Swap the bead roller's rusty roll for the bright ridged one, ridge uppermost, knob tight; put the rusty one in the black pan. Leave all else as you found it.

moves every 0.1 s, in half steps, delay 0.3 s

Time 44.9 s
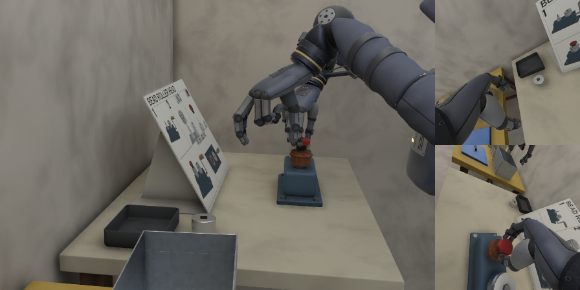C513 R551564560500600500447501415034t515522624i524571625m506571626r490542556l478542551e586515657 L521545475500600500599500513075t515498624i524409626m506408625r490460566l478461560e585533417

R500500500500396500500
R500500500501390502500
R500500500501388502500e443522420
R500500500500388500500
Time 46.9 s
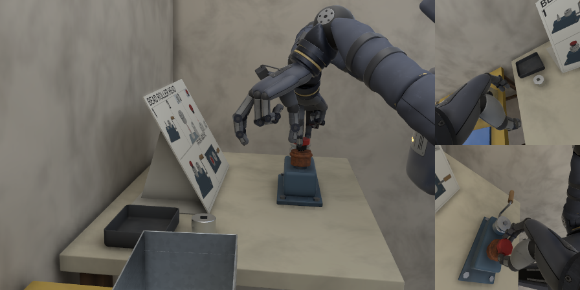C513 R551564560501600500534500594034t515522624i524571626m506571625r490542556l478542551e567502607 L521545475500600500599500513075t515498624i524409626m506408625r490460566l478461560e585533417

R500500500500504500500t500499500i500501500m500501500
R500500500500506500500t500498500i500502500m500502500r500499500
R500500500500510500500t500497500i500503500m500503500
R501500502500522500500t501495500i500505500m500505500r500499501l500500501
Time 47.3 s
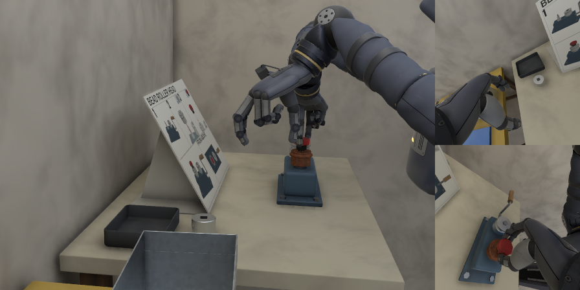C513 R551564560500600500536500593036t515520624i525572625m506572626r491543556l478542551e567502607 L521545475500600500599500513075t515498624i524409626m506408625r490460566l478461560e585533417

R501500502500542500500t500495500i499506500m500506500r500499502l500498504e501498502
R500500500500572500500t500497500i499503500m500503500r500499506l500499503
R500498500500596500500r500499505l501498505e502502520
R498500501500606500500t500501500l500500503
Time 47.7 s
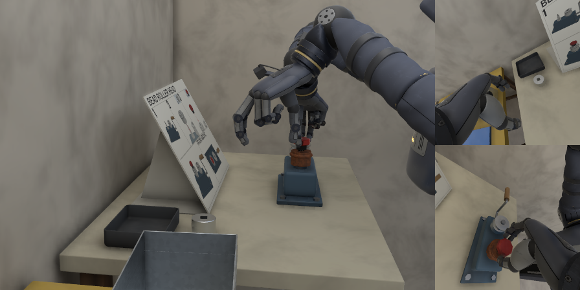C513 R551564560500600500552500586046t515516624i524577626m506577626r490541557l478541552e567502607 L521545475500600500599500513075t515498624i524409626m506408625r490460566l478461560e585533417

R499500503500608500500r500500502l500500503e506500550
R501500502500606500500r500500502l500500502e501522572
R501498502498606501500e504536589
R501500502498608501500r500500502e510546599
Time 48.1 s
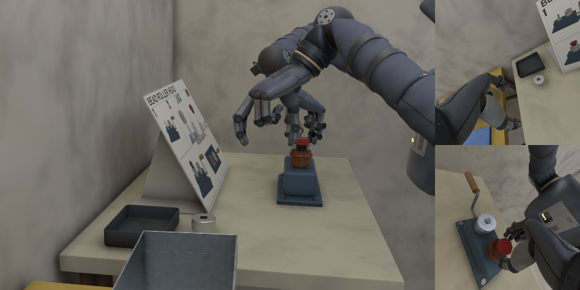C513 R551564560500600500596500527048t515515624i524578626m506578626r490540562l478540557e567503614 L521545475500600500599500513075t515498624i524409626m506408625r490460566l478461560e585533417

R499500503500608500500r500500502l501500501e517554604
R501500502500608500500
R501500502500608500500
R502498499500606500500l500499501
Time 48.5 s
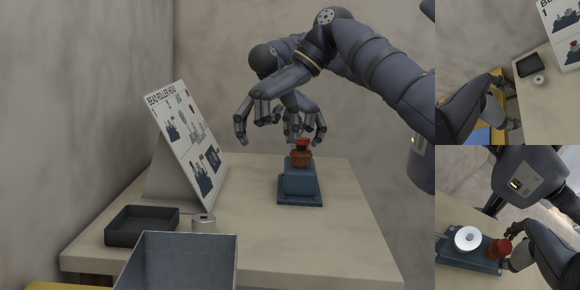C513 R551564560500600500587500450047t515516624i524578626m506578626r491540565l478540558e569512634 L521545475500600500599500513075t515498624i524409626m506408625r490460566l478461560e585533417

R502498499499606503500e566458561
R501498502499608503500e576430541
R501498502498606501500
R502498499498600501500e578388479
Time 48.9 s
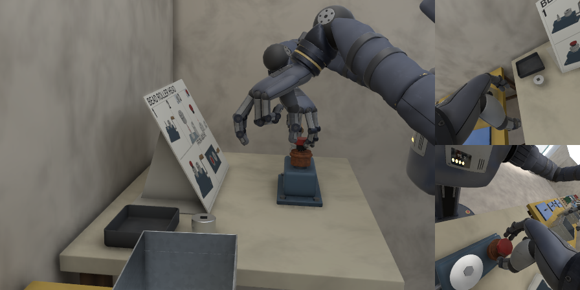C513 R551564560500600501525501403047t515516624i524578626m506578626r491540565l479539560e581509649 L521545475500600500599500513075t515498624i524409626m506408625r490460566l478461560e585533417

R502500496500594500500
R502500496500590500500e598344375
R503500498500588500500
R498496501501582502500e609390308
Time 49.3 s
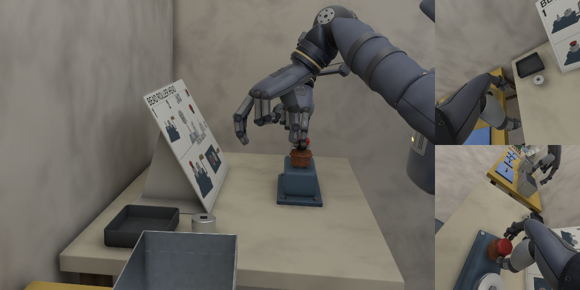C513 R551564560501600500453500412047t515516624i524578626m506578626r491540566l479539560e598486645 L521545475500600500599500513075t515498624i524409626m506408625r490460566l478461560e585533417

R497496502501566502500e580440348
R499500503500552500500e548474404
R499502503499548498500e522490450
R500500500500552500500e505498474
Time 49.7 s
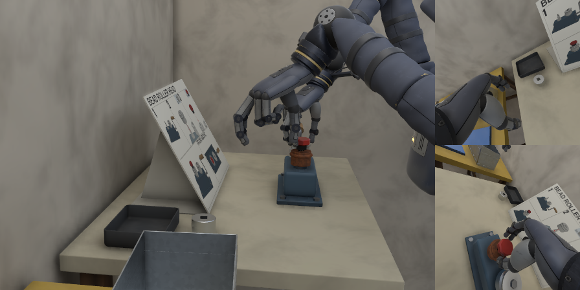C513 R551564559500600500412500452047t515516624i524578626m506578626r491540566l479539560e618462610 L521545474500600501599500513075t515498624i524409626m506408625r490460566l478461560e585533417

R499498498500572500500e494502474
R499500498500594500500e474506469
R499500498500606500500e447516473
R499500498500608500500e425526479
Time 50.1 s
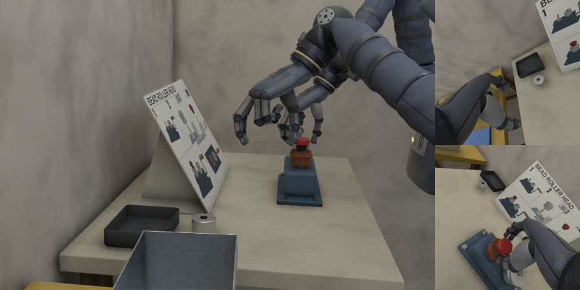C513 R551564560500600500400500492047t515516624i524578626m506578626r491540566l479539560e620461601 L521545475500600500599500513075t515498624i524409626m506408625r490460566l478461560e585533417

R500502500500608500500e409536484
R500502500500608500500e398548488
R502502499499608498500e394560498
R502502499499608498500e394570505
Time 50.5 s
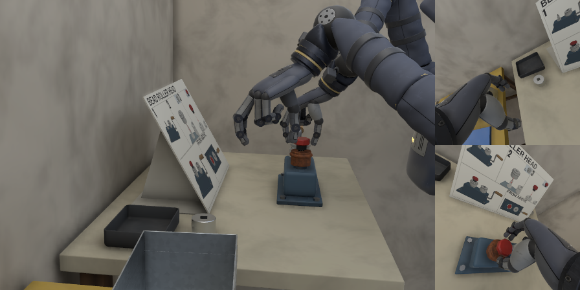C513 R551564560499600500431500573047t515516624i524578626m506578626r491540566l479539560e606466597 L521545475500600500599500513075t515498624i524409626m506408625r490460566l478461560e585533417

R500502500499608498500e397580514
R499502503499604498500e421570512
R500502504501582497500e475526485
R501502502502554499500e517486462
